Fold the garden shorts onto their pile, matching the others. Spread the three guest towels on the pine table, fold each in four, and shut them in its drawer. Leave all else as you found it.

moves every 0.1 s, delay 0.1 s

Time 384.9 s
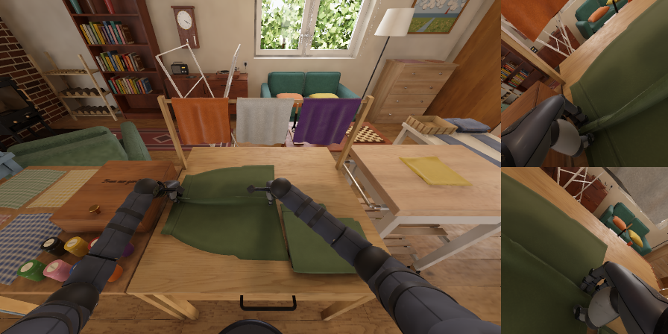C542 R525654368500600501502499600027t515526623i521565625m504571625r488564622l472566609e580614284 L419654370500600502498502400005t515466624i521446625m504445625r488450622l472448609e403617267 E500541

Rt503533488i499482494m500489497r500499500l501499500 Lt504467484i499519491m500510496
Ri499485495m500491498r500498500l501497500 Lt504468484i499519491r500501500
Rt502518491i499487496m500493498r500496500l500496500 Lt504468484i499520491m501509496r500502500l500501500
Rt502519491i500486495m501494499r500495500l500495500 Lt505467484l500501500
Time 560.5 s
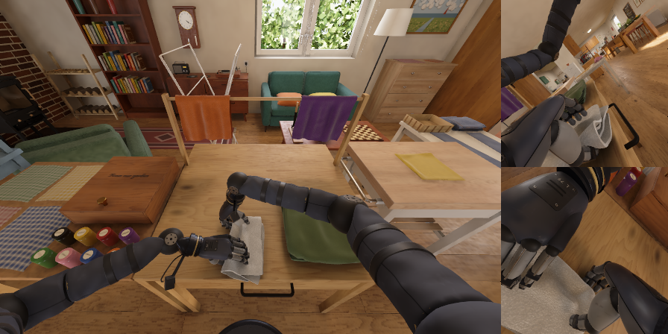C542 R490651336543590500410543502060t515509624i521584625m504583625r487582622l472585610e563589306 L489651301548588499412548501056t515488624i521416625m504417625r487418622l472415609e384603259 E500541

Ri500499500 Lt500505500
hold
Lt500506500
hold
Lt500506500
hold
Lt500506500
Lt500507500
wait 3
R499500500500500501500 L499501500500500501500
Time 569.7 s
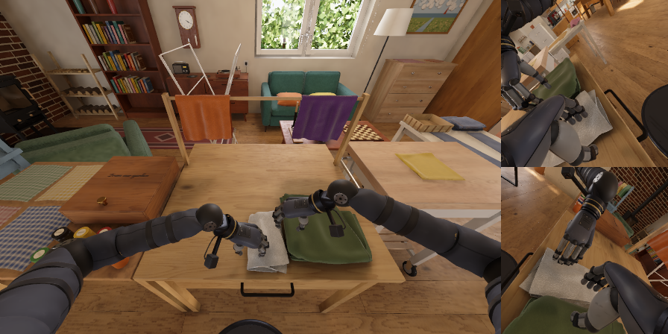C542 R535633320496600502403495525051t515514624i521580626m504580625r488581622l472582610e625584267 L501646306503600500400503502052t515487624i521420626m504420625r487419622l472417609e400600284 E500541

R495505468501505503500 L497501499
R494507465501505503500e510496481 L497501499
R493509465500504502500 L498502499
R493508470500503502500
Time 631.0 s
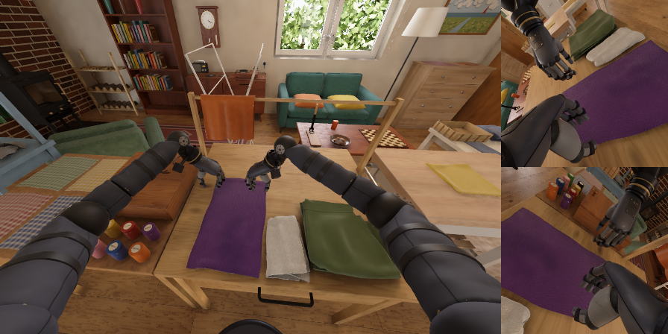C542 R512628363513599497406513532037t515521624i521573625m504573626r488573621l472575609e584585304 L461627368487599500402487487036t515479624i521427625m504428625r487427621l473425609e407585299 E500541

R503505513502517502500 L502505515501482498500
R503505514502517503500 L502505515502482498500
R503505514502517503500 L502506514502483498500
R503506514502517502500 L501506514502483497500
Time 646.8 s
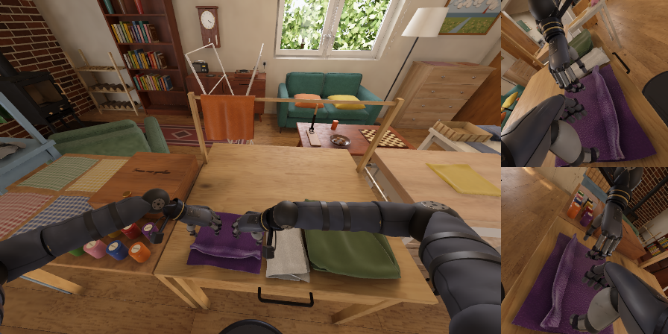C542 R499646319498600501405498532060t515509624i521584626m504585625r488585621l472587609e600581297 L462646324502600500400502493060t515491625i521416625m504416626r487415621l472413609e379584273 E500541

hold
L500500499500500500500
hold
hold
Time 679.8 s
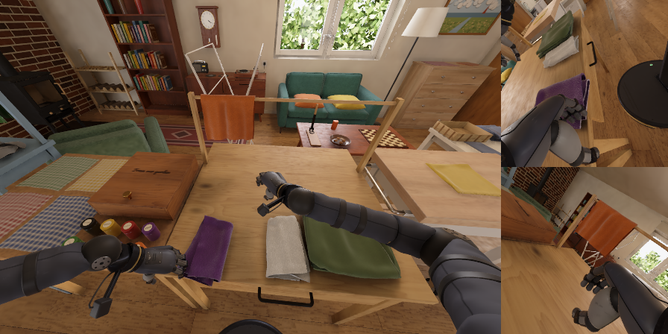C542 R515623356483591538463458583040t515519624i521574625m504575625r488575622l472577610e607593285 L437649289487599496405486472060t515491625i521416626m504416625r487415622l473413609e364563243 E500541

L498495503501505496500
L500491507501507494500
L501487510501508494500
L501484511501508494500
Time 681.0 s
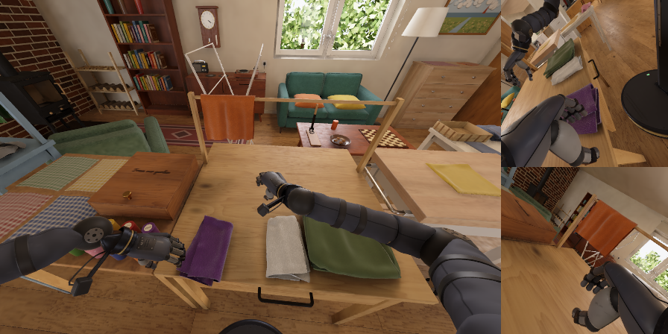C542 R514623355483591538461459582039t515519624i521574625m504574625r488575622l472576610e607592285 L438640296500600500401500490059t515491625i521416626m504416625r487415622l473415609e364561244 E500541

R492504493498491498500i500496500m500495500r500495500 L516498504500505501500t500496500i500505500m500505500r500505500l500506500
R489506491496488498500t500503500i500496500m500495500r500495500l500496500 L520498504500505501500t500496500i500505500m500505500r500505500l500506500
R489507491496487498500t500503500i500496500m500495500r500495500l500495500 L523498504500506501500t500496500i500505500m500505500r500505500l500506500
R489507490496487497500i500496500m500495500r500495500 L523498504500506501500t500496500i500505500m500505500r500505500l500506500
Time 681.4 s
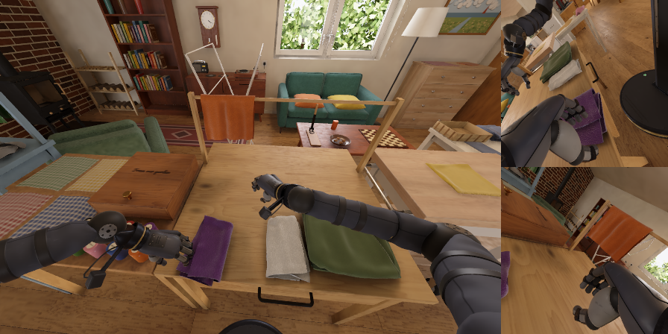C542 R510626351480593530447464576029t515524624i521568625m504567625r488568622l472571610e608589287 L446639297498600500400498498048t515486625i521423626m504423625r487422622l473423609e366567251 E500541

R489507490496487497500t500503500i500496500m500495500r500495500l500494500 L523498504500506501500t500496500i500506500m500505500r500505500l500505500e509512524
R489507490496487497500i500496500m500495500r500495500l500494500 L522499504500506501500t500496500i500506500m500505500r500505500l500505500
R490507490496487497500t500503500i500496500m500495500r500495500l500494500 L522499505500506502500t500495500i500506500m500505500r500505500l500505500
R490507490497487498500t499503500i500496500m500495500r500495500l500494500e497484510 L523500504500506502500t500495500i500506500m500505500r500505500l500505500
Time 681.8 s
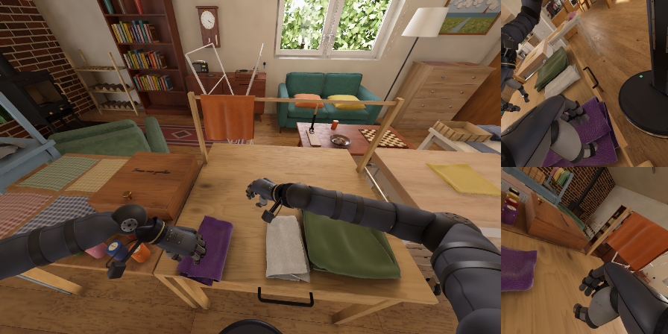C542 R505629347479596521431471566021t516527624i521564625m504561625r488562622l472564610e607584291 L456638299496600500400496507036t515481625i521430626m504429625r487428622l473430609e370573261 E500541

R490507489498487498500t499503500i500496500m500495500r500495500l500494500 L525500503500504502500t500495500i500506500m500505500r500505500l500505500
R490508488498487498500t500503500i500496500m500495500r500494500l500494500 L526500503500501502500t500495500i500506500m500505500r500505500l500505500
R490509487499487498500t500504500i500496500m500495500r500494500l500493500 L526501503501501502500t500494500i500506500m500505500r500505500l500505500
R490509487499486498500t500504500i500496500m500495500r500494500 L527502503501501502500t500494500i500506500m500505500r500505500l500505500
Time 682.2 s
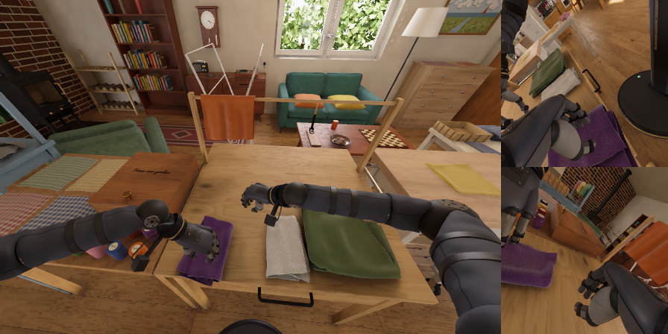C542 R500633341479597514418475551012t515530624i521559625m504555625r487555622l472556610e605578295 L467639301493600501401493511024t515475625i521437626m504435625r487434622l472436609e377579272 E500541

R490509487499486498500t500504500i500495500m500495500 L527502503500501503500t500494500i500506500m500505500r500505500l500505500
R491509488499487498500t500504500i500495500m500497500 L527503503500501503500t500494500i500506500m500505500r500505500l500505500
R492510489499487498500t500504501i500495500 L525504502501501503500t500494500i500507500m500505500r500506500l500505500
R493510490499487498500t500504501i500496500 L522504501501501502500t500494500i500507500m500505500r500506500l500505500
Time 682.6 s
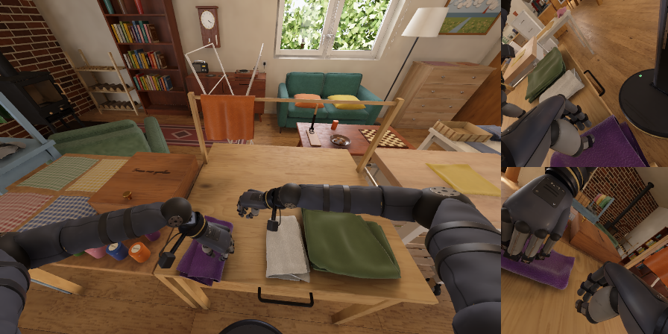C542 R496638335480598508408478533002t515535624i521553625m504551626r487551622l472553610e600572300 L479640302488599502402488513010t515468625i521444626m504441625r487441622l472442609e386584282 E500541

R494510492499487499500t500505500 L518504501500501502500t500494500m500505500r500506500l500505500
R495511494499489499500t500507500 L516505500500501503500t500494500m500505500r500506500
R497512495499492500500t500506498i500497499m500499499 L514508500t500494500m500505500e514504512
R499514496500495502500t502516494i500491497m500496498 L511511501501501502500t500497499i500501499m500501499
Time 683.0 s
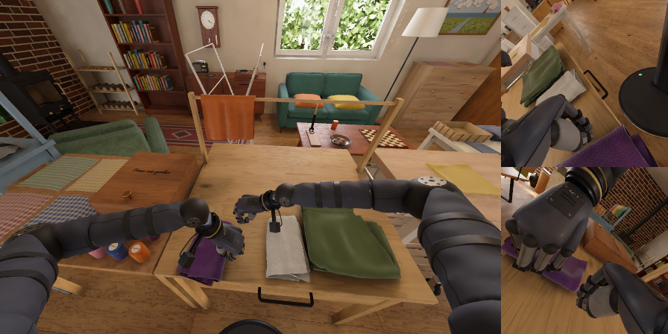C542 R494642333480598504404480518000t515540625i521551626m504550625r487551622l472553610e597571302 L486643302484599502402484514000t515461625i521449626m504447626r487448622l472447609e394587288 E500541

R499514497501497502500t502519492i499489495m500495497 L508512500501501502500t501489496i500506497m500503498
R499513498501498502500t501509497i499494498m500498499e498510498 L506513499t502478491i499512495m501505497
R498511498t501502499i499497499m500501500 L502513500500500501500t503475488i498514494m501507497
R498511499500499500500t501501499i500497499 L500511500t502485494i499510496m500503499
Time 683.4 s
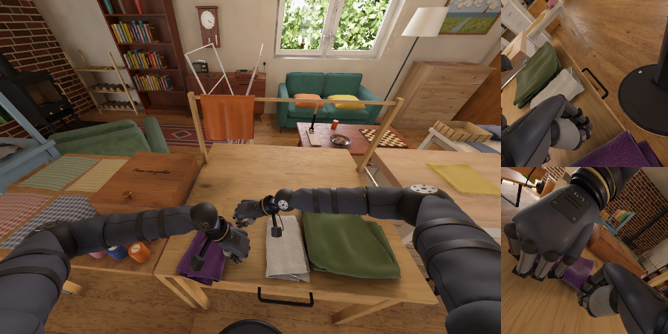C542 R493648332477597504404477515000t515543624i521552626m504549625r487551622l472553610e596576301 L488648302482598503403482514000t514455623i520448626m505450624r487449622l472447609e397590289 E500541

R499510500i501497499m500499500 L500509500t501496498i500505498m499500500
R499509501m500499500 L499509500t501501500i503503499m499499501
R499507500i500498499 L499507500
R499504500 L499505500
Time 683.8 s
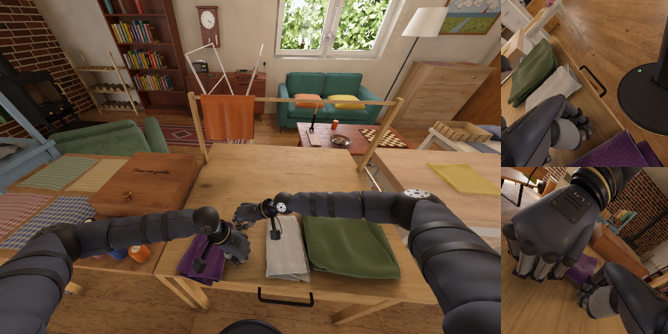C542 R493652332477597504404477514000t515541623i522551626m504549625r487551622l472553610e594579301 L488652302482598503403482515000t514458623i522448626m503449625r487449622l472447609e397591289 E500541

R500502500 Lm501500500
hold
hold
R497500500 L496499500m500501500
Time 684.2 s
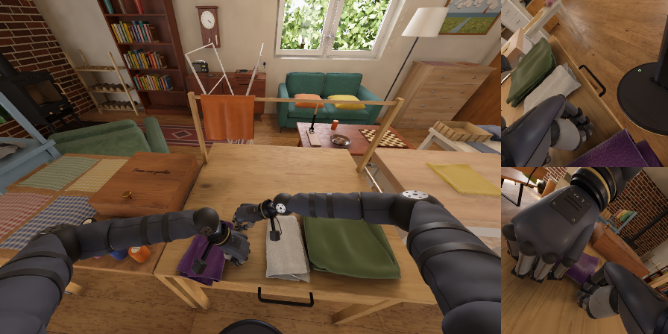C542 R493653332477597504404477514000t515541623i521551626m504549625r487551622l472553610e594580301 L488653302482598503403482515000t514458623i522448626m504449625r487449622l472447609e397592288 E500541

R493500499 L492500499
R489500499 L488500499
R486500499i500497499 L486500499t501498499
R486500499500499500500 L485500499
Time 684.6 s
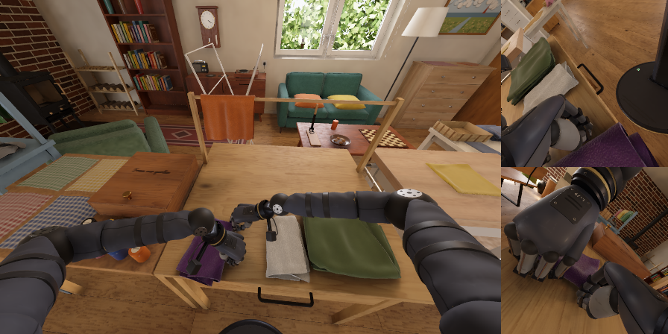C542 R488653332477597504404477514000t515541623i521551625m504549625r487551622l472553610e591580303 L483653302482598503403482514000t514458623i522448626m504449625r487449622l472447609e394590286 E500541

R485499498t501509498i499493498m500497499r500496500l500496500 L484500498500499500500t501492497i499509497m500502499r500504500l500504500
R486500499t503522491i498486494m501493497e487497506 L484500498t503479491i498516494m500505497
R485500499t505533482i497480490m501490495e487497506 L484500499t505468483i497522490m501508495
R485500499t505532482i498480490e487499505 L485500499t505468483i496521489
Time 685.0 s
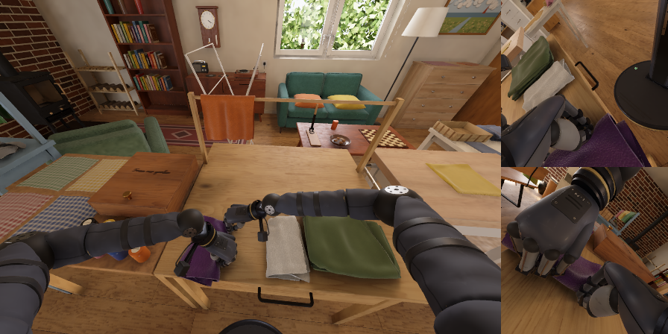C542 R482653331477597503404477513000t514545623i521550625m504548624r487547622l472550610e585579305 L476653302482598503403482514000t514453622i523453625m504450625r487452622l472451609e388588282 E500541

R485500499500499500500e488500504 L485500499
R486499499t506528484e487500504 L484500499500499500500
R486500498e487500504 L484500499t507474485m500510495
R485500498i498480490e487500504 L484500499
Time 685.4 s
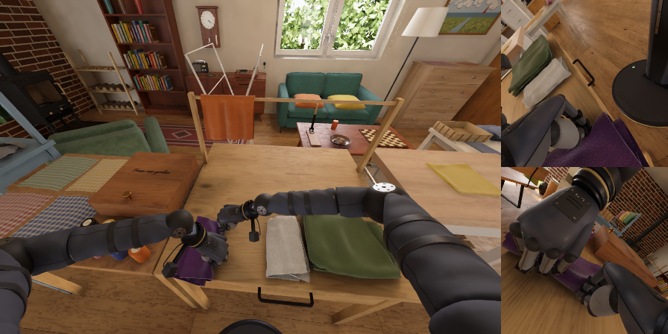C542 R475653331477597503404477513000t513547622i521550625m503547624r487547622l472549610e579579307 L469653301482598503402482513000t513451621i521453624m505448625r487453622l472451609e383585277 E500541

R485500499e487501503 L484500499
R486500499500499500500e486501503 L484500499
R485500498 L485500498500499500500
R486500499 L485500498
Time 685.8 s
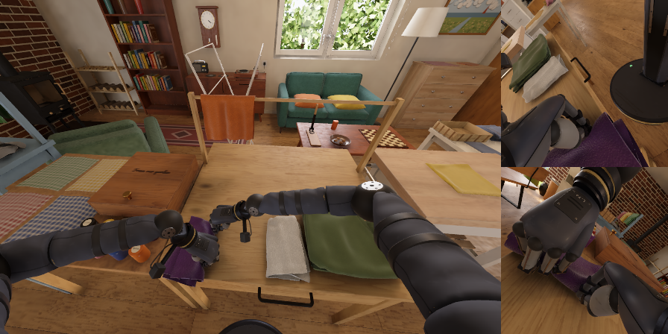C542 R469653330477597503403477512000t513547622i521550625m503547624r487547622l472549610e573580308 L462653301482598502402482512000t512451621i521454624m504448625r487453622l472451609e379582272 E500541

R486500499 L485500499
R489500499 L488500499
R492500499500499500500 L491500500
R496500500 L495500500
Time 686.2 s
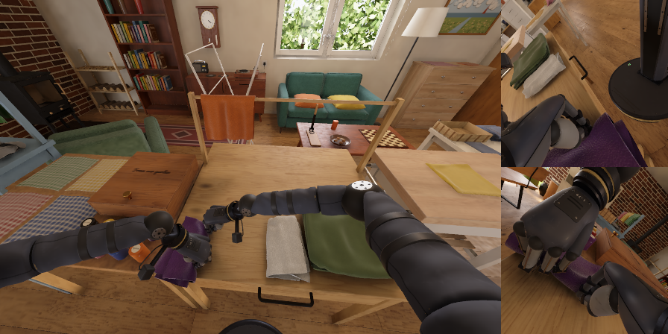C542 R464653330477597503403477511000t513547622i521550625m503547624r487547622l472549610e569580309 L457653301482598503402482512000t512451621i521454624m504448625r487453622l472451609e376580269 E500541

hold
hold
hold
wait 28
R496500499 L496500500500499500500
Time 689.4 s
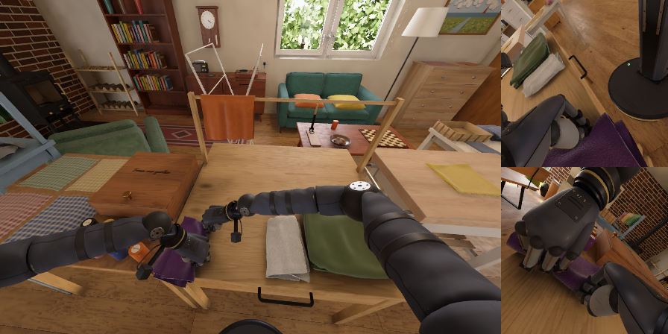C542 R464653330477597503403477511000t513547622i521550625m503547624r487547622l472549610e569581309 L456653301482598502402482512000t512451621i521454624m504448625r487453622l472451609e375580269 E500541

R491500499 L493500500
R489500499 L491500499
R490500499 L491500499
R490500500 L492500500
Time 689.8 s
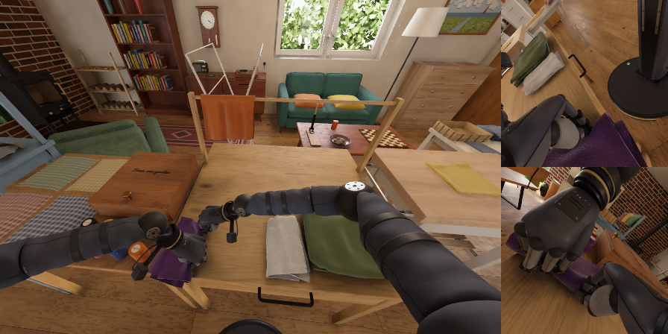C542 R459653329477597502403477511000t513547622i521550625m503547624r487547622l472549610e565581309 L453653300482598502402482511000t512451621i521454624m504448625r487453622l472451609e374578266 E500541

R490500500500499500500 L492500500500499500500
R490499499 L492500500
R490500499 L492499500
R490500499 L491499500
